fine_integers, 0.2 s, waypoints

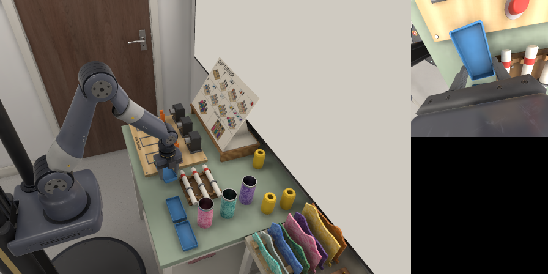R 462 40 53, -1 0 -100, 99 13 -1, 57. Base. Camera 260 -776 977, 31 70 -65, 93 -37 5
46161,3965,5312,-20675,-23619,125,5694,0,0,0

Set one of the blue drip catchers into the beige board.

46476,8941,6855,-18565,-25368,23,4735,0,4,0
